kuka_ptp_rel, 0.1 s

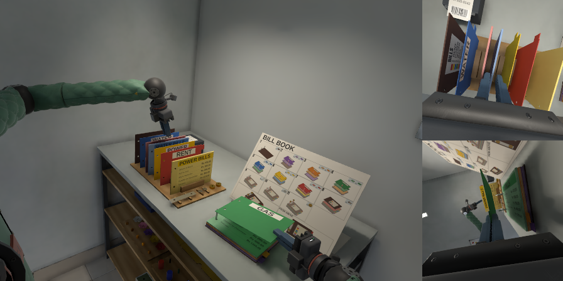R joints 64 61 -82 108 -7 31 -14, 741 -158 95, 20 98 -7, -1 -7 -100, 1. L joints 83 70 -74 108 -100 84 34, 775 467 198, 31 -1 -95, -5 -100 0, 14. Torso joints 569. Base. Camera 139 -436 605, 67 65 -36, 72 -68 10

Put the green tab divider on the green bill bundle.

R: PTP_REL {A1 -0.09, A2 -0.58, A3 -0.06, A4 0.14, A5 -0.17, A6 -0.72, A7 0.03}
R: GRIP(0.3)
L: PTP_REL {A1 -0.33, A2 -0.18, A3 -0.13, A4 -0.20, A5 -0.27, A6 -0.35, A7 0.01}
